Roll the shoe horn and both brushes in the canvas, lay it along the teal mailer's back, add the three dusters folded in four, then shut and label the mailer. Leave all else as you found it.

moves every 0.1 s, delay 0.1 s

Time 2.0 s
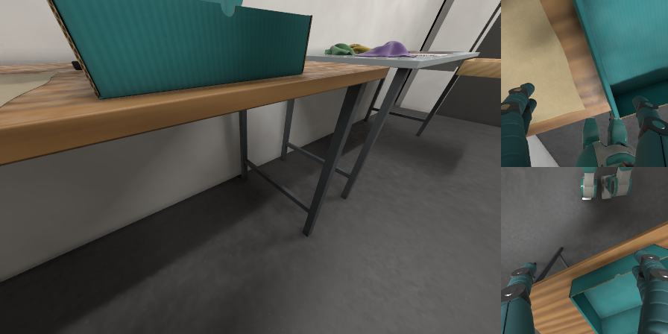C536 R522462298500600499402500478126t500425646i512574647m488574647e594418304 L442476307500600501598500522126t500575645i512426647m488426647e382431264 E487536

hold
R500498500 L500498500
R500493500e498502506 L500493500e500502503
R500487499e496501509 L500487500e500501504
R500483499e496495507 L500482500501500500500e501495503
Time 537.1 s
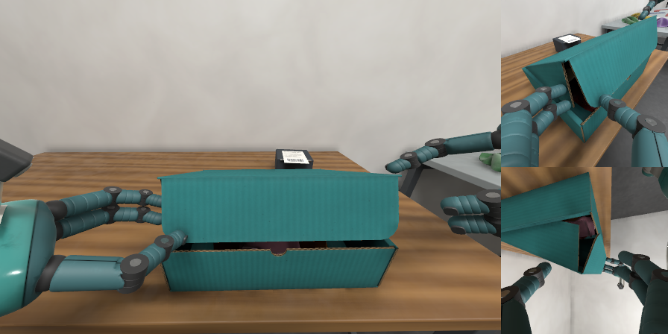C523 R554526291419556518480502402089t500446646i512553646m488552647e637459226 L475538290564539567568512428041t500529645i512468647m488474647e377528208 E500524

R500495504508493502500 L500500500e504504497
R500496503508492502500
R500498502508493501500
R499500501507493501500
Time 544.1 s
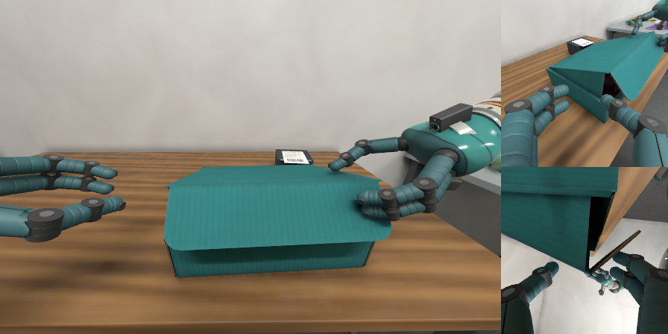C523 R540532302413550506502515401070t500456646i512544647m488542646e631472244 L456529295564539567568513428042t500530645i512471647m488471647e366510203 E500524

Ri500496500
hold
hold
hold
R500500499t500497500i500501500m500503500 L500496504499498500500t500503501i500497500m500497500
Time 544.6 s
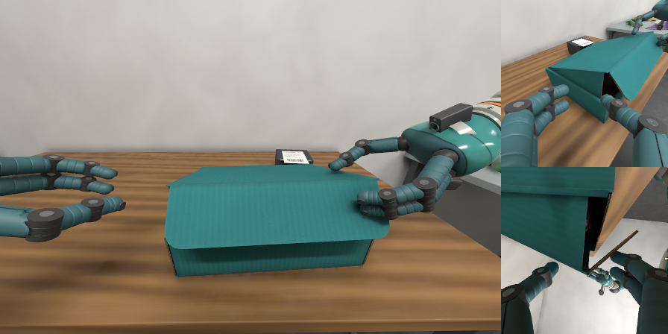C523 R540532302413550506502515401069t500456646i512542647m488542646e631472245 L456529295564539567568513428042t500530645i512471647m488471647e366510203 E500524

Rt500490499i500509500m500510500 L501492508497496501500t500509501i500491500m500491500
R499500498t500490500i500511500 L502486514496494502500t500508500
R499500497 L503483518495492502500
R500499497501499500500t500497500 L505481522493490502500
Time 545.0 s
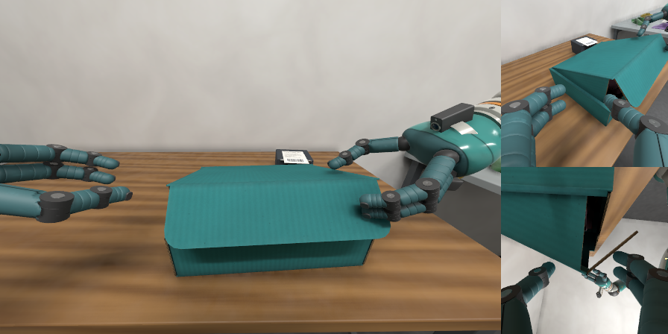C523 R540532301413550506502515401085t500448646i512550647m488550647e631471244 L456525300558543569573511432056t500537646i512464647m488464647e369515212 E500524

R500499497i500501500 L507482524492488503500
L508486526492488503500
R500500498501500500500 L510492527492488503500
L514497528493489503500
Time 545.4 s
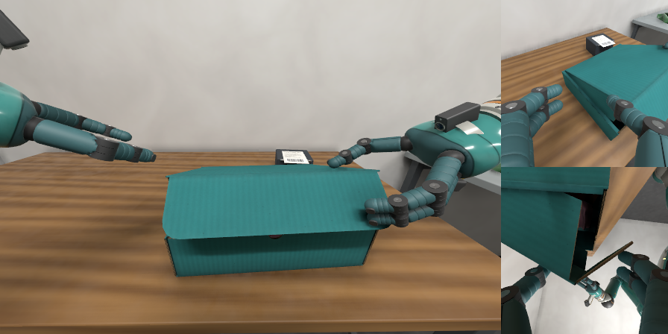C523 R539532300413550506502516401088t500447646i512552647m488552646e632471243 L459518311544553572583506445059t500538645i512463647m488463647e378518235 E500524

R499500499501499500500 L519499528494490502500
R499501500501499500500 L524500529494490502500
L529501529493490502500
R500501500501500500500 L533501529493490503500
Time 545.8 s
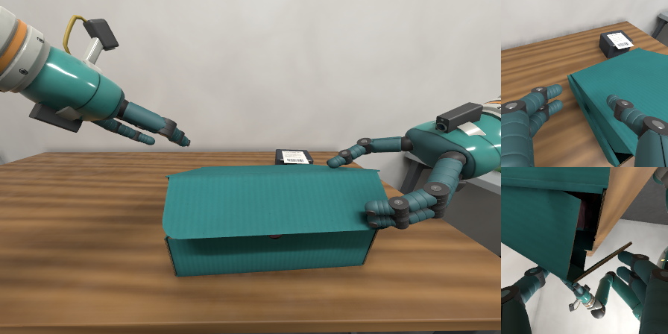C523 R539532300413550506503518402089t500446646i512552647m488552646e632471243 L468518324530562573591504459059t500539645i512463647m488463647e394519256 E500524

L535501529494491503500
R500501499501500500500 L537502529494491502500e546485539
R500501500501499500500 L537503529494490502500e539472537
R500500500501499500500 L535503529494490502500e535461536
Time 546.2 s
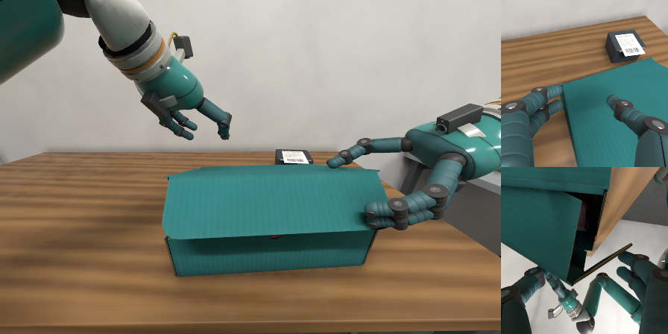C523 R539532299413550506504519402089t500446646i512552647m488552646e632472243 L484519336517570569596504472059t500539645i512462647m488463647e414511274 E500524

R500500500 L532502528494491502500e537464529
R500501500501500500500i500500499 L530505528495493502500e540478519
L529507528497495501500e538481514
L529514530498496500500e536483511
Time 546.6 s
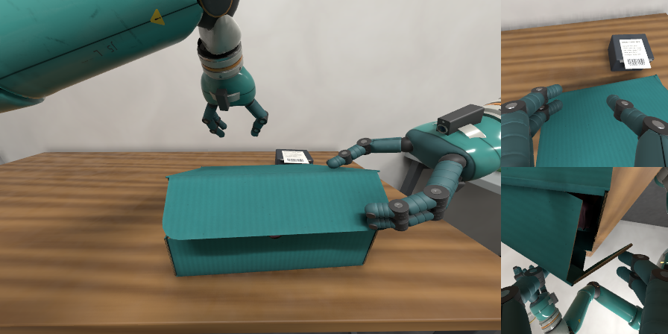C523 R539532299413549506504520402089t500446646i512552647m488552646e632472243 L498521349506576565599506484059t500539645i512462647m488463647e431499284 E500524

R500500500 L529520531498497500500
L528526529498498500500e539491504
L524529526499498500500e537491502
Ri500500501 L517530520499498500500
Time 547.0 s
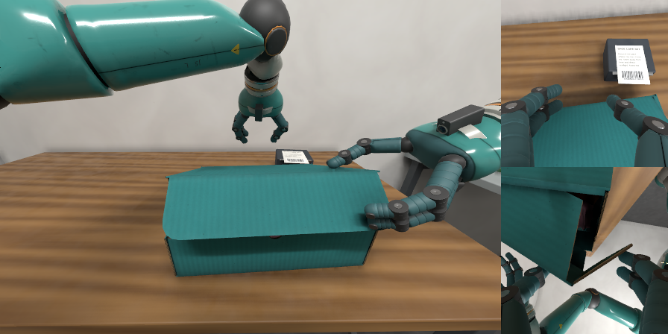C523 R539532299413549506504520402089t500446646i512553646m488552646e632472243 L509529360503578563599506489059t500539645i512463647m488463647e444494286 E500524

L512532512499498500500e526501496
L506533506e516503497
L501530502500500500500
L499525499
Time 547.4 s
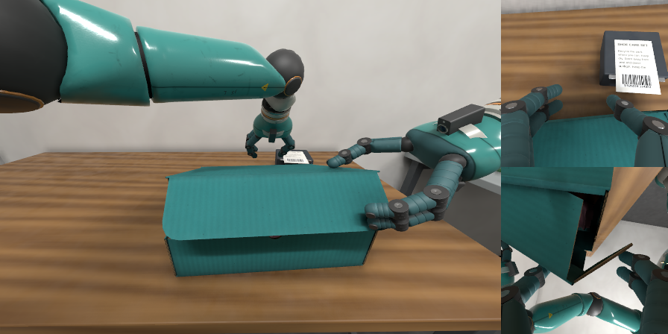C523 R539532299413549507504521402089t500446646i512553647m488552646e632472243 L515544367500579562599507492059t500539645i512462647m488463647e457495284 E500524

L500517498
L500509498
L500504499
hold
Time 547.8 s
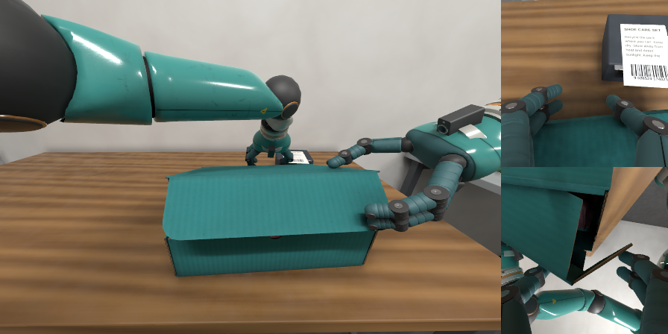C523 R539532299413549506504521402089t500446646i512553647m488552646e632472243 L515550366500579562599506492058t500538645i512462647m488463647e457497283 E500524

Lt500501500
R500500501501500499500t500504500i500496500m500495500
R500501502503500499500t500512500i500489500m500488500
R500502503506500500500i500495500m500488500 Lt500501501
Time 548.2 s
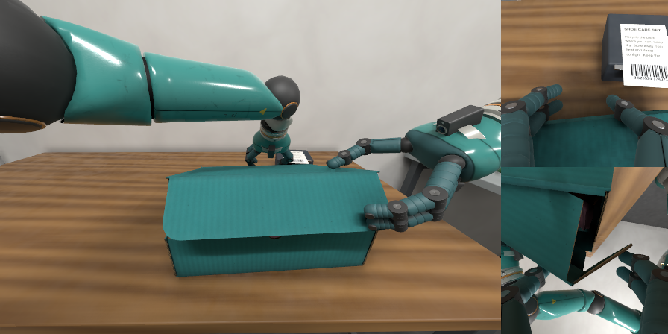C523 R539532300414550507505522403083t500449646i512551647m488548646e632472243 L515550366501579562599506492059t500538645i512462647m488463647e457497283 E500524

R500502503507500500500t500498500i500502500m500488500
R500502503507500500500t500496500i500499500m500501500 Lt500501501
R500501504507500500500t500498500i500495500m500501500
R500502504507500500500t500506500i500491500m500499500
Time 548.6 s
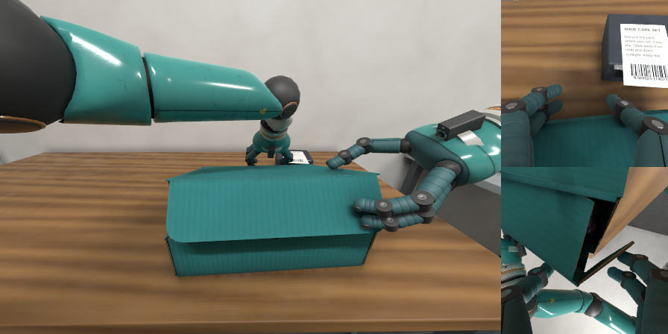C523 R539533301414549512505532405079t500450646i512550647m488541647e632473242 L515550366501579561600505492059t500539646i512462647m488463647e457497283 E500524

R500502504507500500500t500508500i500491500m500496500 Lt500501500
R500501505507500501500t500509500i500490500m500493500
R500500505506500501500t500508499i500489499m500493499
R500500504506500500500t500508499i500489499m500493499
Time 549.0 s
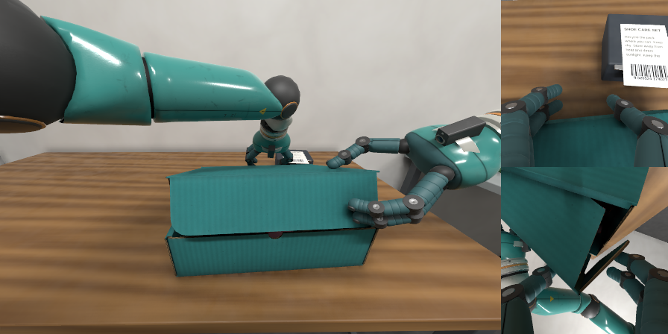C523 R539534303413547517505541409065t500459646i512545647m488535646e633475241 L515550366501579561600505492059t500539646i512462647m488463647e457497283 E500524

R500500504505500500500t500508499i500488499m500493499
R501501504504500500500t500508499i500487499m500494499
R501501503503500501500m500495500
R501500502502500501500t500507499i500487499m500495500
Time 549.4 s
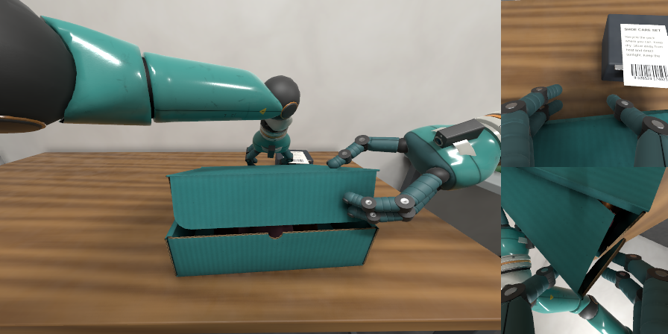C523 R539534304413546520505547412054t500464645i512540646m488528645e633477241 L515550366501579562600506492059t500539646i512462647m488463647e457497283 E500524

R501500501501500500500t500507499m500496500
Rt500507499i500488499m500496500
Rt500508499 Lt500501499
Rt500506499i500490499
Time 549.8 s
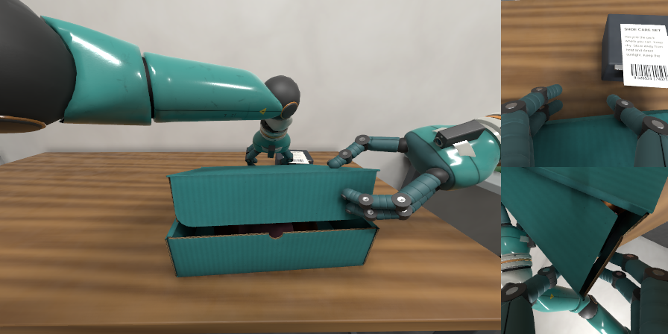C523 R539534304413545520505548412048t500465645i512537646m488524645e633477241 L515550366501579562600506492059t500539646i512462647m488463647e457497283 E500524

Rt500504500i500492500m500501501
Rt500502500i500494500m500502501
Rt500501501i500495500m500503501
R500502500501500500500t500501500m500503500
R500504500502500500500t500501500i500496499 Lt500500501
R500505500502500500500t500501500
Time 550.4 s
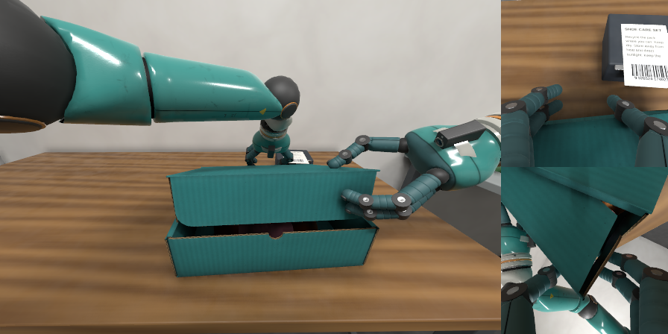C523 R539534304413545520505548413050t500464646i512537647m488526646e633477240 L515550366501579562600506492059t500539645i512462647m488463647e457497283 E500524

R500505500503500500500
R500506499503500500500i500496500m500501500
R500506499503500500500
R500506500503500500500i500495500m500499500
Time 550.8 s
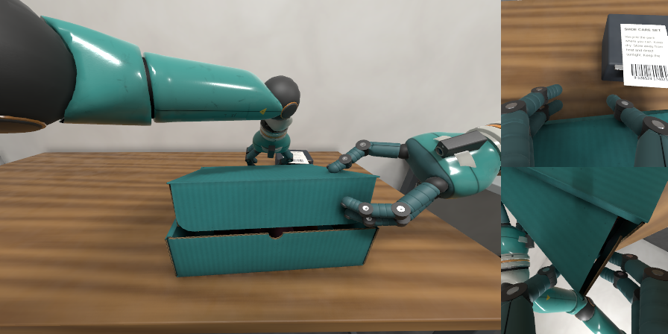C523 R539536303413544522505552415052t500464646i512537647m488528646e634480239 L515550366501579562600506492059t500539645i512462647m488463647e457497283 E500524

R500506500503500500500t500503499
R500506500503500500500i500494499
R500506500502500501500
R500505500502500501500t500501500 Lt500501500
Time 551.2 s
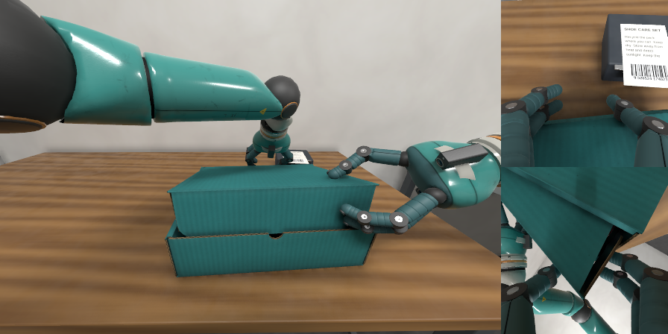C523 R539539303413543524505556417051t500465645i512538647m488527646e634482238 L515550366501579562600506492059t500539646i512462647m488463647e457497283 E500524

Rm500501500
R501501501i500495500
Rt500501500
R500501501t500502500
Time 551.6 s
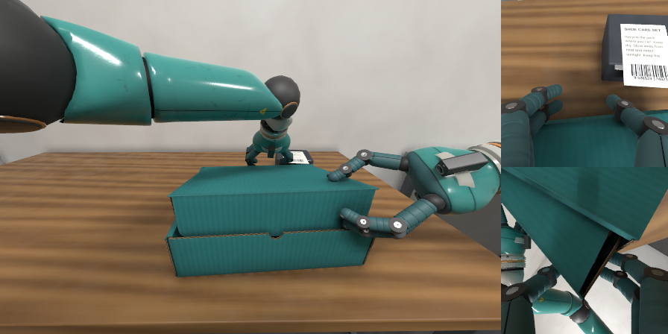C523 R539540303413542524505557418051t500464645i512537647m488528646e634483238 L515550366501579562599506492059t500539645i512462647m488463647e457497283 E500524

Rt500503500m500499500
Ri500494499
hold
R500500501497500499500t500501500
R501498500491501499500i500495500m500501500
R501497499488501499500
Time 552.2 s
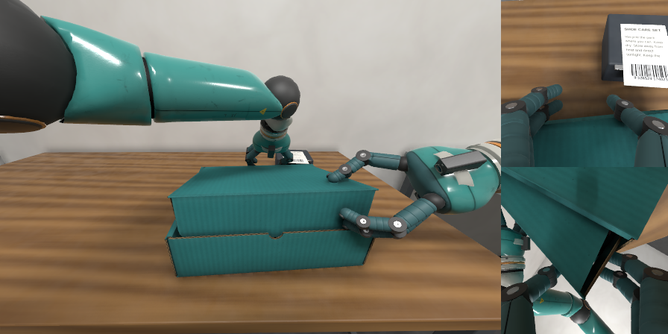C523 R539540302413544523505554416051t500464646i512537647m488527646e634483238 L515550366501579562599506492059t500539645i512462647m488463647e457497283 E500524

R500498499487500499500t500501500i500496500e496485510
R500498498488500499500
R500499498490500499500
R500500498491500499500m500506501
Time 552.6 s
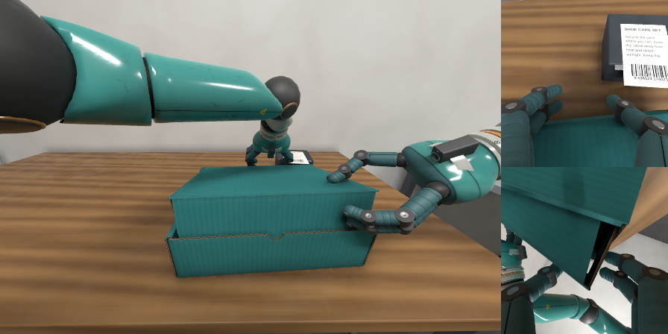C523 R539535303414549514506536407050t500463646i512534647m488528646e633473245 L514547367500579562600506493059t500539645i512462647m488463647e457494284 E500524

R500500498491500499500t500502500
R500501498493500500500t500503500
Rm500502500
R500501499499500500500t500504500
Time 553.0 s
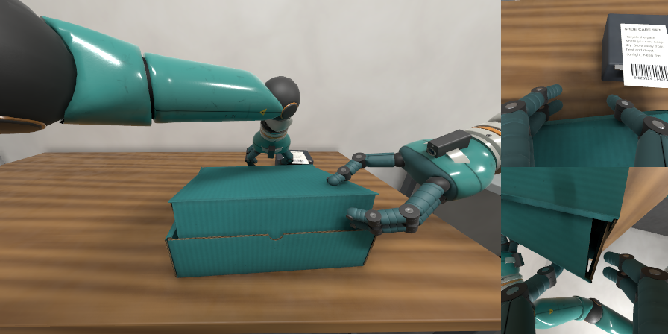C523 R539535302414550509506528404053t500463646i512533647m488533647e632472247 L514547367500579562600506493059t500539645i512462647m488463647e457494284 E500524

Rt500504499
Rt500505499
R500500500 L500500500500500500500
Rt500505499
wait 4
R500502498501500500500 Lt500500501
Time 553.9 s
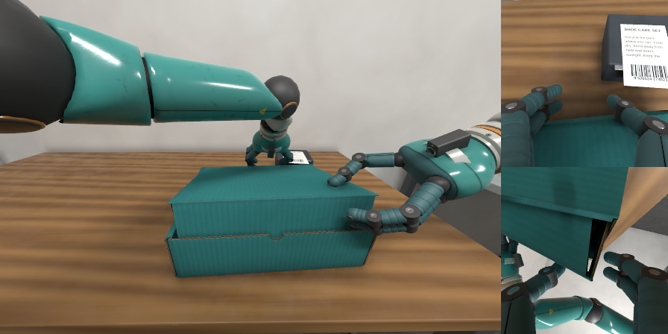C523 R539538301414550510504528404051t500466645i512533647m488533647e631475244 L515550366501579561600505492059t500539645i512462647m488463647e457497283 E500524

R500504497
R500504497498500500500
R500503498496500500500
R500503499496500500500t500503500
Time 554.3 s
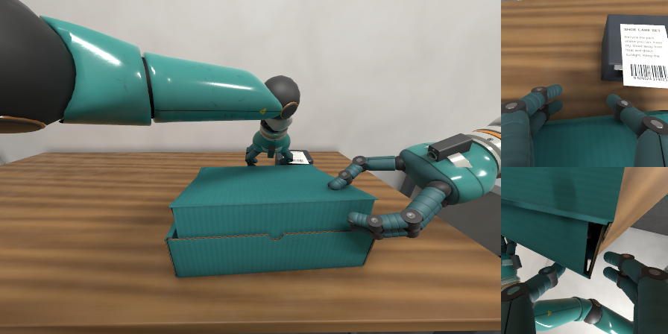C523 R539540300414550510504526404050t500466645i512533647m488533647e631475244 L515550366501579561600505492059t500539646i512462647m488463647e457497283 E500524

R500504499 Lt500500499
R500505498
R500506498
R500506498t500502500
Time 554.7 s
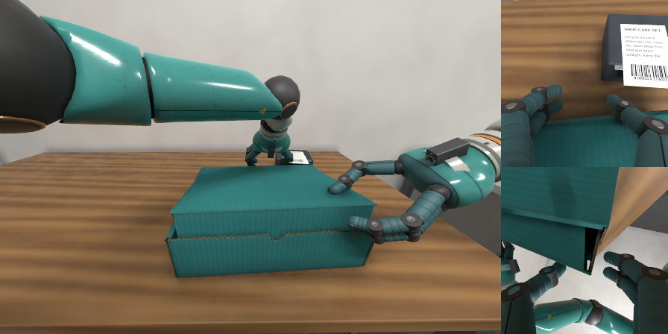C523 R539542299414550509504524403050t500466645i512533647m488533647e631476244 L515550366501579561600505492059t500539645i512462647m488463647e457497283 E500524

R500506498
R500506499501500500500
R500507499502500500500
R500507499
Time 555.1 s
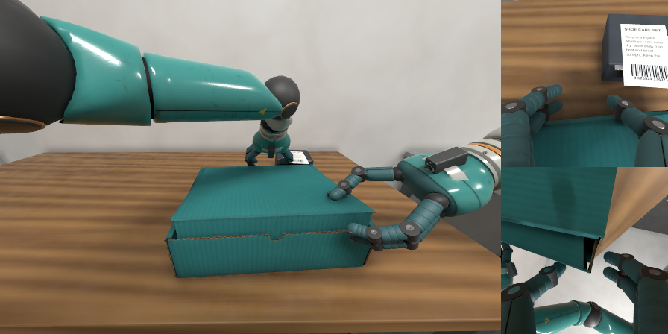C523 R539544299414550510504526403050t500466646i512533647m488533647e631478244 L515550366501579561600506492059t500539645i512462647m488463647e457497283 E500524

R500506499502500500500
R500506499502500500500t500501500
R500506499502500500500
R500506500503500500500
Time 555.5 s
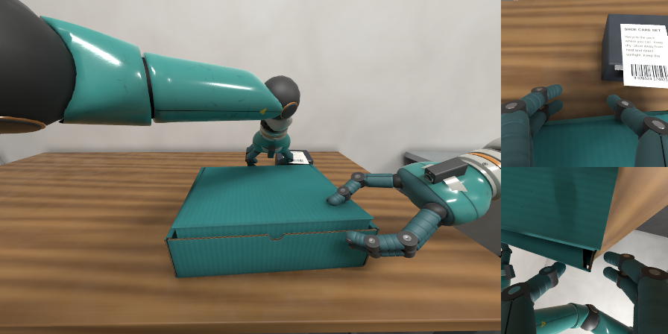C523 R539547298414550511504529404050t500466646i512533647m488533647e631480243 L515550366501579561600506492059t500539645i512462647m488463647e457497283 E500524

R500506500503500500500
R500506499502500500500 Lt500499500
R500506500502500500500
R500507500503500501500
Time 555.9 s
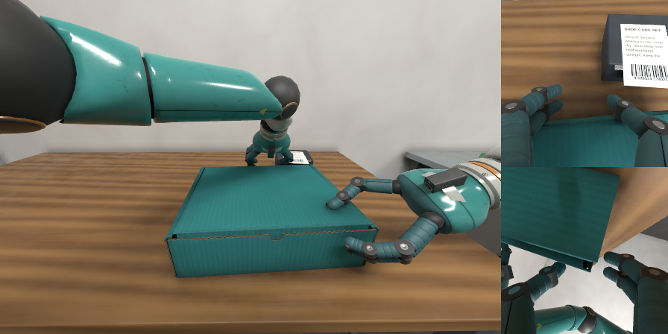C523 R539549298414549513504533406050t500466646i512533647m488533647e631482243 L515550366501579561600506492059t500539645i512462647m488463647e457497283 E500524

R500507500503500501500
R500506500502500500500
R500504500t500501499
R500504500501500500500
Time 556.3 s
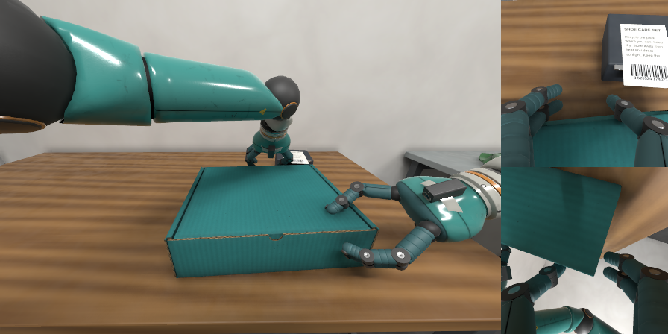C523 R539548300413548514506536407050t500466646i512533647m488533647e632481245 L514547367500579561600506493059t500538645i512462647m488463647e457494284 E500524

R500504500502500500500
R500504500 Lt500501500
R500504500t500501500
R501504500500500500500
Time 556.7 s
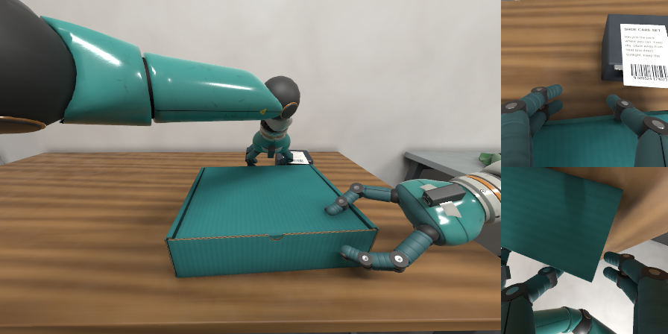C523 R539549300413548515506539408051t500465645i512533647m488533647e632483244 L514547367500579562600506493059t500539645i512462647m488463647e457494284 E500524

hold
hold
Rt500501501
hold
Rt500502501
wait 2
R498503499t500502500 L499501499
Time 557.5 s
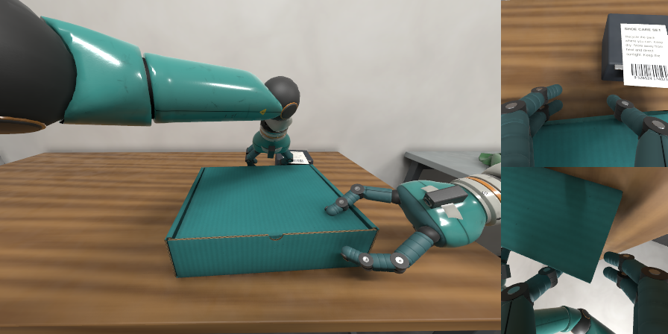C523 R539549300413547515506540408051t500465646i512533647m488533647e633483244 L514547368500579561600505493059t500539645i512462647m488463647e457494284 E500524

R497503498 L497501498
R494503496 L495501496t500500501
R493503495 L493501495
R492503494 L492501494t500499500
